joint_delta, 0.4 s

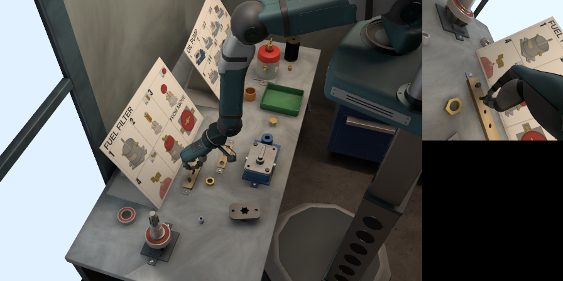R joints -34 93 86 -38 -14, 473 290 52, 13 -9 -99, 70 72 3, 1, tips 15 35 124, 16 58 125, 6 44 65. Torso joints 982. Camera -69 938 1207, 37 -52 -77, -83 -56 -2

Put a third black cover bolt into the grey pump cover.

R520431680388498499t501510497i501491497m500500498
